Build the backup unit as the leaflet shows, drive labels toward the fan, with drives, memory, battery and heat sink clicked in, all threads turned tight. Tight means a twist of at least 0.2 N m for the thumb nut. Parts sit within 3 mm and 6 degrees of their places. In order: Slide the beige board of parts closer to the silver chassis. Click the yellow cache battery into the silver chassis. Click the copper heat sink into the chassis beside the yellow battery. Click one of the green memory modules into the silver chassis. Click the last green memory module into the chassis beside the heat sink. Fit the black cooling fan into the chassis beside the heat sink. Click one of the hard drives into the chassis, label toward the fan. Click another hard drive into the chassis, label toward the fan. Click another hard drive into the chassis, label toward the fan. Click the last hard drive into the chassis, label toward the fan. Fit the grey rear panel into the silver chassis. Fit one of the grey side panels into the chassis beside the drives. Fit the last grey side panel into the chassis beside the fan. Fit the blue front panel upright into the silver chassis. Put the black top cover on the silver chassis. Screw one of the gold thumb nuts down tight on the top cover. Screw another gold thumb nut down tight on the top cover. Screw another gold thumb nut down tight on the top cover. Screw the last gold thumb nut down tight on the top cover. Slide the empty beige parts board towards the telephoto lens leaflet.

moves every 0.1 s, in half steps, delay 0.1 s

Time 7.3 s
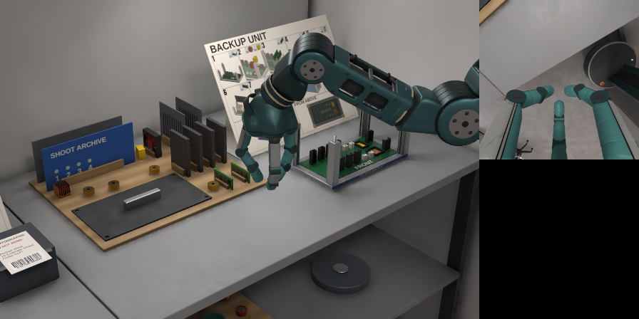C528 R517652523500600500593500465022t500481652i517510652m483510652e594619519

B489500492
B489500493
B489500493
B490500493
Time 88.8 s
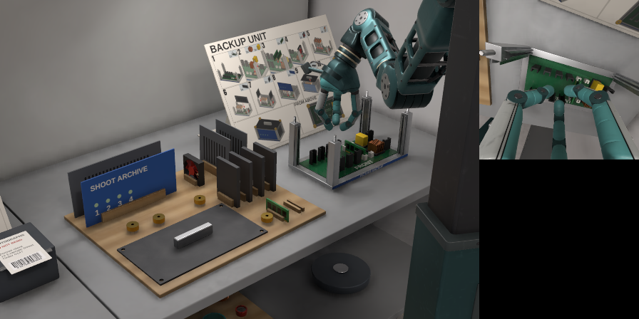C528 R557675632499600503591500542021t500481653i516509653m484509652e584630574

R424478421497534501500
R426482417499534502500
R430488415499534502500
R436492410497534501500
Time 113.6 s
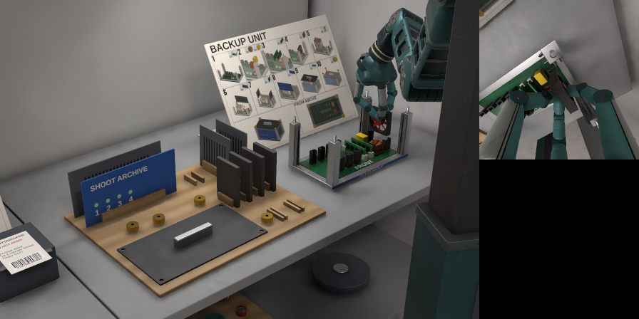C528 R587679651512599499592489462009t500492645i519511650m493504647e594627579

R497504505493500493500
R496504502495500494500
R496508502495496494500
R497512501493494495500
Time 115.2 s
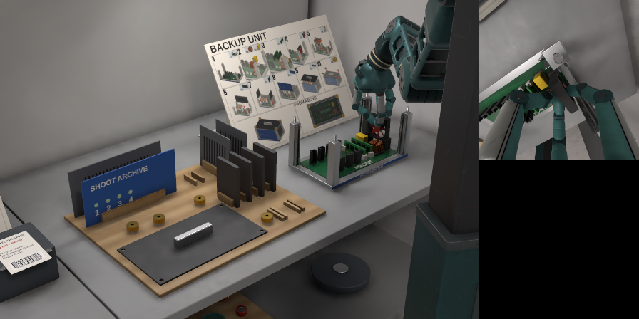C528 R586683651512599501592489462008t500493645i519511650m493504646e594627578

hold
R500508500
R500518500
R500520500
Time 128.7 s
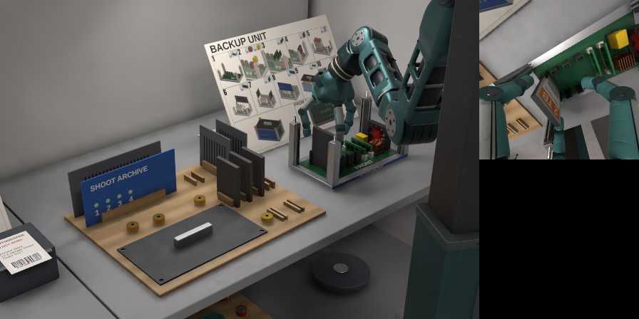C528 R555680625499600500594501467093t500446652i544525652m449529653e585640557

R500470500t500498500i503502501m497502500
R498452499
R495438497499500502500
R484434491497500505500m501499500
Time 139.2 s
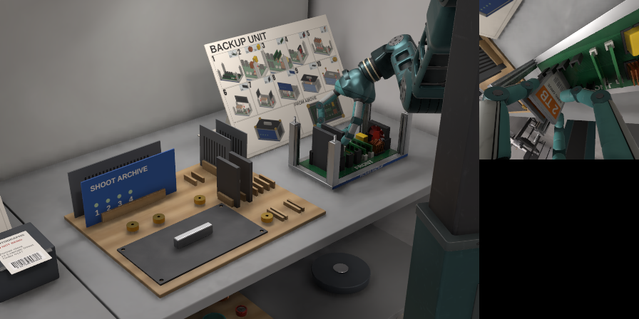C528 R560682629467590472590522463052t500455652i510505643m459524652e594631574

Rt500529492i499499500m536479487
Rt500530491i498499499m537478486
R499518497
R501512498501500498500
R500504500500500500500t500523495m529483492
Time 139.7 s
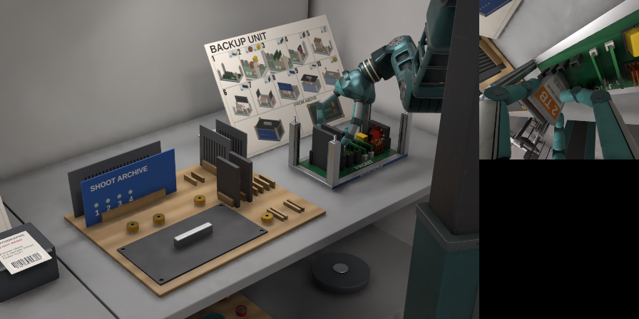C528 R560682629466590472590522463052t500455652i509505643m459524652e594631574

R500504500t500508499m510494499
R500504500t500499500i501501500m500500501
Rt500499500i502501501m499500500
Rt500498500i503502501m499500500
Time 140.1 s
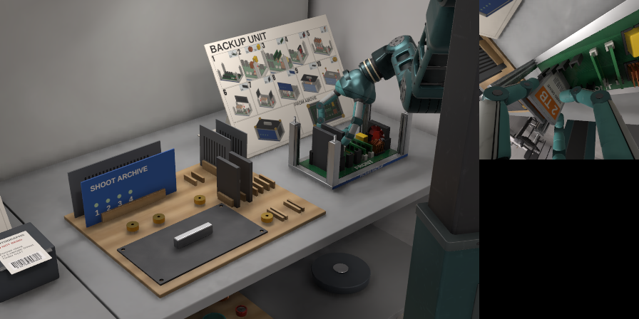C528 R560682630466590472590522463054t500454652i509505643m457525653e594631573

Rt500498500i503502501m499501500
Rt500495500i508505503m496502500
Rt500489500i522513507m490505500
Rt500492500i528516508m492505500
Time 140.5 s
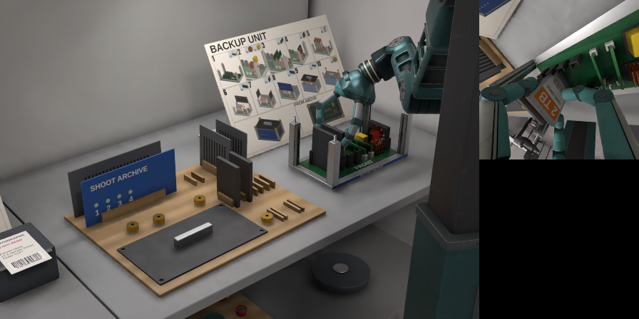C528 R560683629466590472590522463064t500449652i515508645m455526653e594631573

Rt500497500i526515506m496502500
Rt500502500i517510502m502499500
Rt500503500m504498500
R500498500m504497500
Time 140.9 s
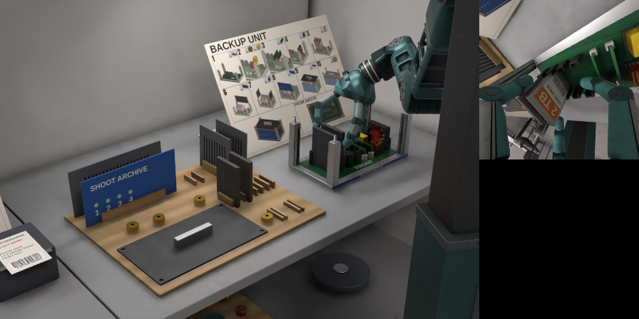C528 R560683629467590472590522463092t500445652i544525652m450529653e594631573

R500486500i502501500
R500470500t500499500i503502500m500500499
R498450499m499500500
R493438495501500498500
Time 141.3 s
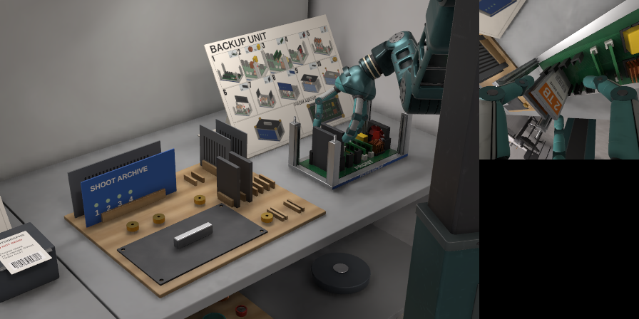C528 R560677629467590472590522463093t500445652i547527652m452528652e594631573

R480434486502500497500t500499500
R464440478505500493500
R443450463508498491500
R425460451511498488500
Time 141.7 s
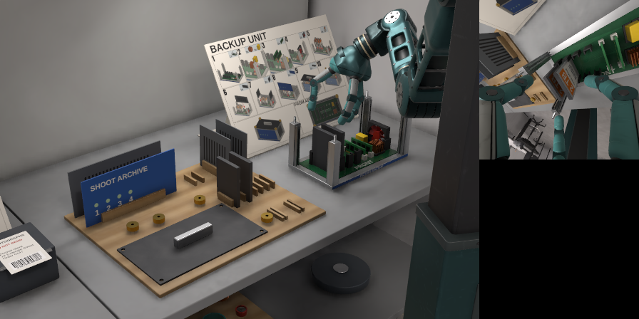C528 R554665625471592476591520464094t500444652i548527652m452528653e590633569

R410470443513498485500
R407480441511500484500
R405490440511500484500
R408498439513500485500
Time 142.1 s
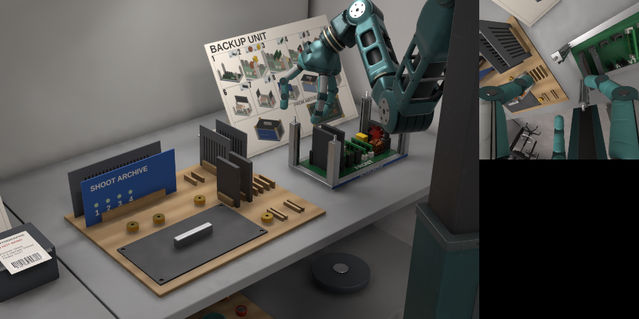C528 R538660615480597483593513466094t500444652i548527652m452528653e583637563

R405506440516498484500
R408512439514498483500
R410518443513498485500
R419522449512500486500
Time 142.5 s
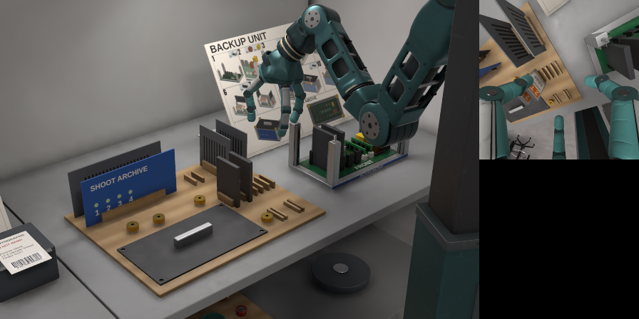C528 R519662603492599493594505468094t500444652i548527652m452528653e573639555

R435528457510500490500
R452528467507500493500
R474528482505500496500
R490524493
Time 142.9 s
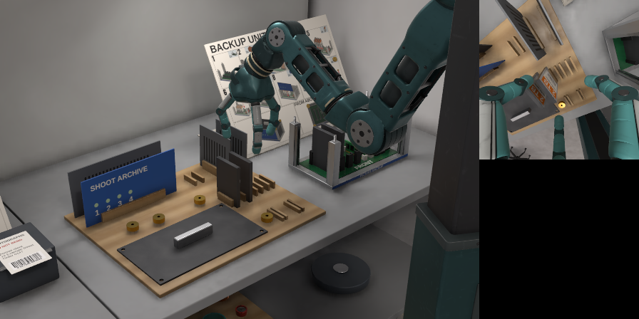C528 R507667595500600500595500468095t500444652i548527652m452528653e567639549

R498516499
hold
hold
hold
R500510500498498499500
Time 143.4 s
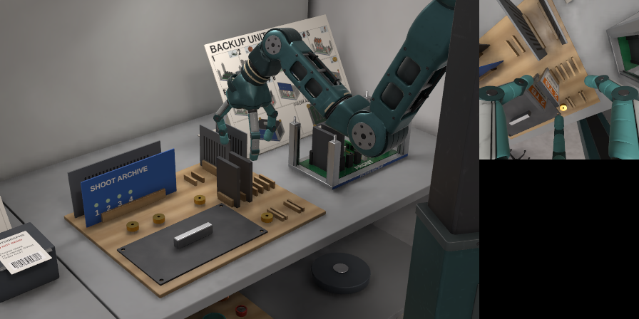C528 R507670594500600500595500468095t500444652i548527652m452528653e567640547

R500524500
R500536500
R501540498t500502500i499499500m502499500
R501534498t500505500i494497500m506497500
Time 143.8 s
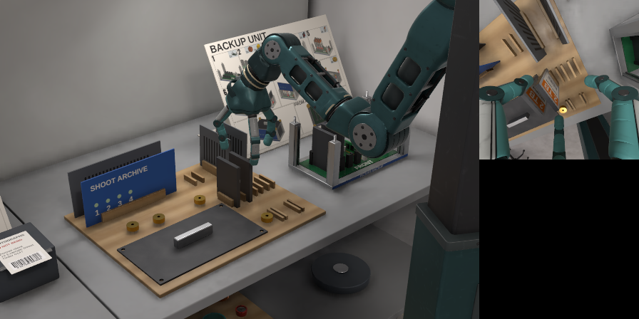C528 R507674595500600499595499469095t500444652i548527652m452528653e568640547

R500524500t500502500i499499500m502499500
R500512500
hold
R500500500t500499500
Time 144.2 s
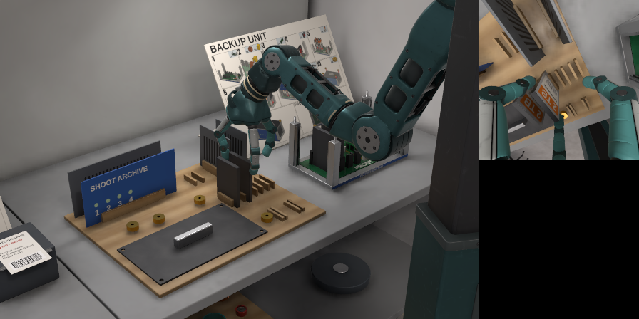C528 R507680594500600499595499469088t500447652i545526652m455526653e569641545

Rt500503500i497498500m502499500
Rt500508500i492496500m507496500
Rt500512500i489494500m510494500
Rt500512500i490494500m510494500
Rt500505499i494497499m507496499
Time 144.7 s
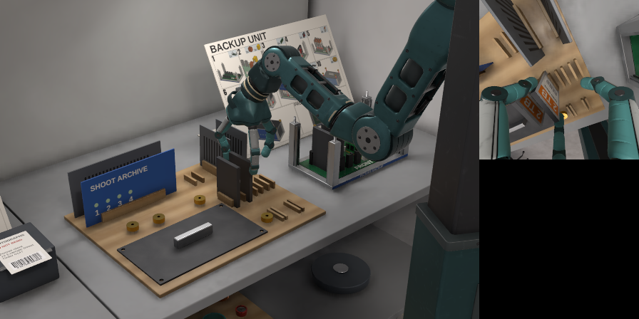C528 R507680594500600499595500469078t500453653i540523652m458524653e569641545

Rt500516496i482490495m523487494
Rt500528491i471483487m537479485
Rt500531490i471483486m539477483
Rt500536488i478488488m543475480
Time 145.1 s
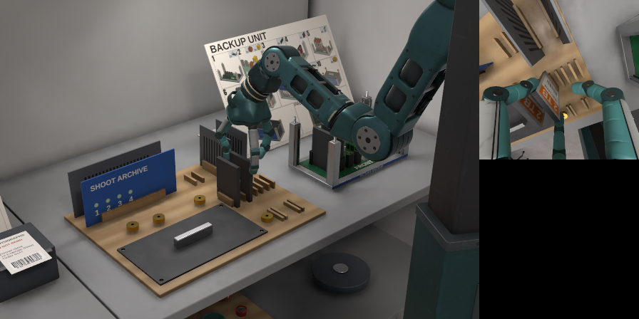C528 R507680594500600499595500469062t500454652i521512648m459524653e569641545

Ri492495496
Rt500534489i500500502m542476481
Rt500532490i505503505m540477483
Rt500530491i507504505m538479485
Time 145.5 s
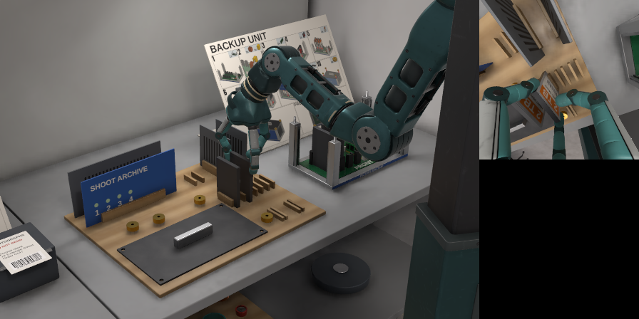C528 R507680594500600500595500469047t500455652i503502638m459524652e569641545

R500498500t500527493i507504505m535481488
R500490500t500526493i505503503m534481488
R500478500t500527493i502501501m534481488
R500468500i499499499m535480487
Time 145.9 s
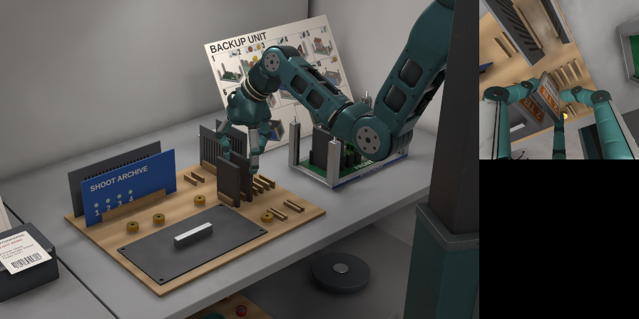C528 R507679594500600500595500469053t500455652i511506644m459524652e569641546

R500462500t500528492i498499498m536480487
R500466500
R500476500
R500488500t500529492i499499500m537480486
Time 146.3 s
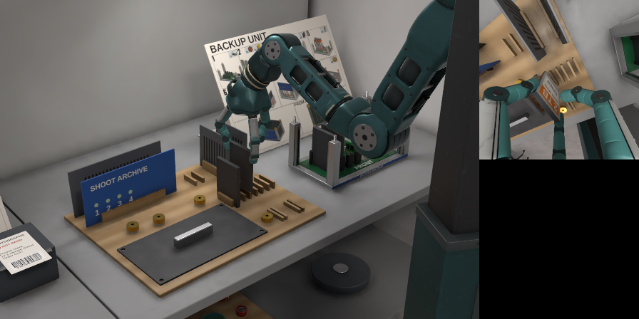C528 R507672594500600500595500469052t500455652i509505643m459524652e567640547

Rm538479486
hold
Rm537480486
R500498500m536480486
R502484501t500528492i501500501m536481487
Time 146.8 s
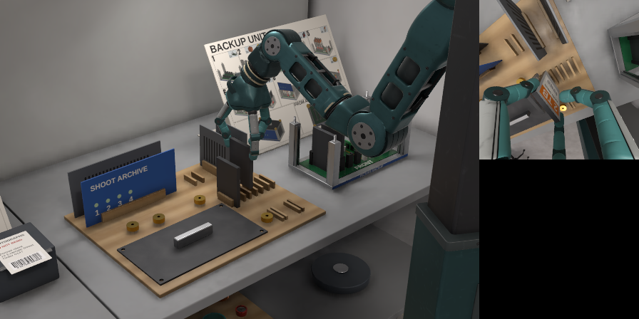C528 R507671594500600500595500469051t500455652i508505643m459524652e567640547

R502466504
R503440514m536481487
R507422525m535481487
R518410541t500527493i501501500m535481488
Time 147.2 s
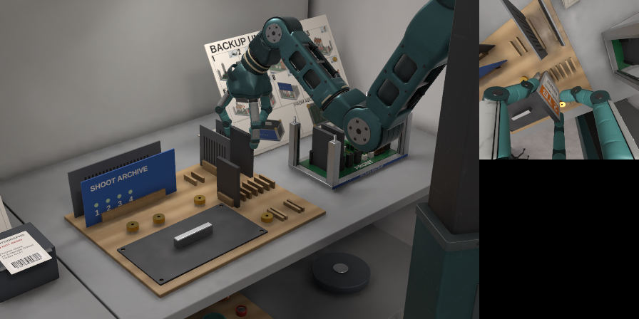C528 R507663596500600500595500469052t500455652i509505644m459524652e565638550

R527408555m535482488
R535412565m535482488
R543420571m535482488
R554430573t500528492m536481487
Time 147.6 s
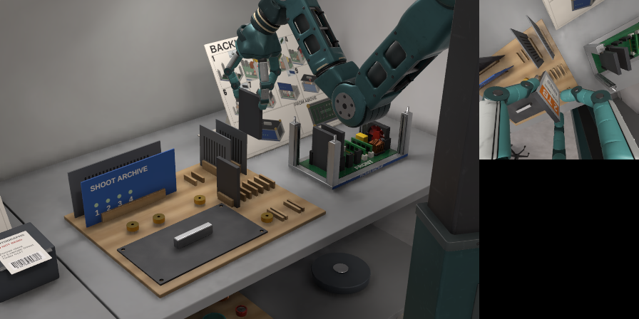C528 R513644608500600500595500469052t500455652i510506644m459524652e561631561

R565438571m536481487
R576448569500502500500i499500499m536481487
R584456568m536481487
R589468564502502501500m536481487
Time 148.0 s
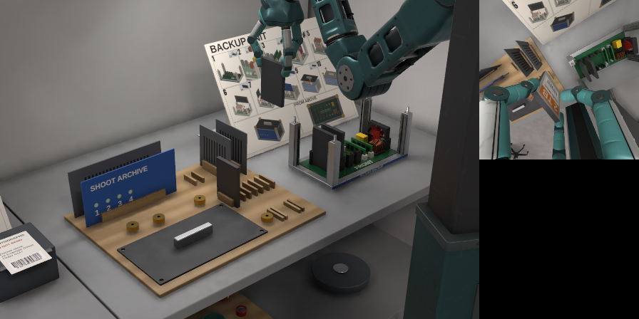C528 R529632624500600500595500468052t500455652i509505643m459524652e565622578

R592478561505504503500t500529492m537481486
R592498549i499499500m538481486
R592514536503502502500m538481486
R587536519501500498500m538481486
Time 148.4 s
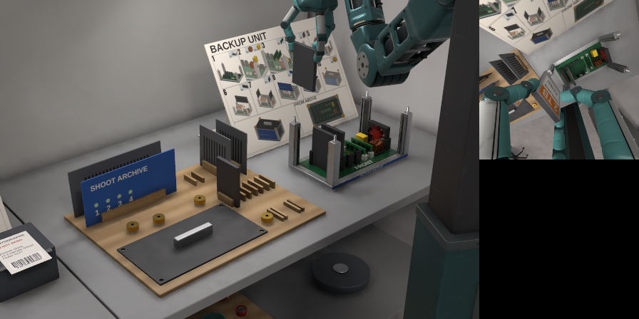C528 R547631635498600502594503466051t500455652i509505643m459524652e577621583

R580554507498500496500m537481486
R567570495496500495500t500528492i501500501m537481487
R554580491495498497500m536482487
R540592491m536482487
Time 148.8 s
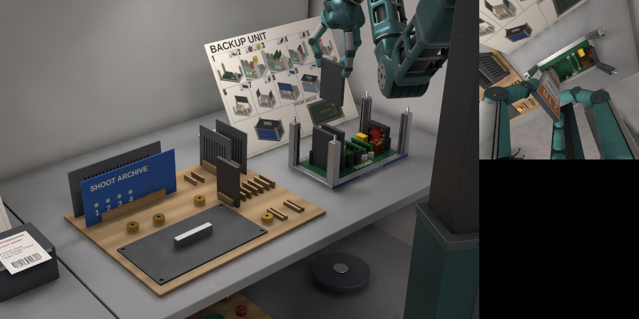C528 R560642635500600500594500466051t500455652i509505643m459524652e583625580

R528596495t500527492i501501500m536482487
R514588497t500527493m536483488
R506574499m535483488
R503552499m536482487
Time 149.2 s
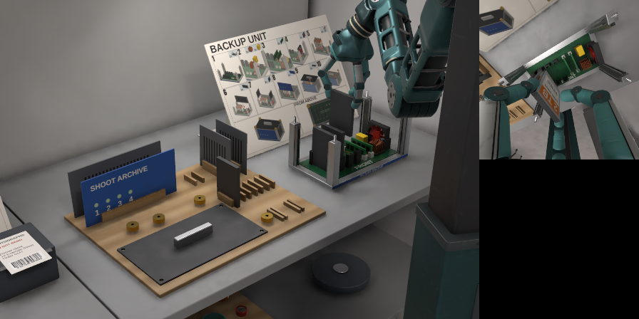C528 R565662634501600499594499467052t500455652i510506644m459524652e588633570

R501534498t500528492m536482487
R500516500i499500500m537482487
Rm537482487
Rm537482487
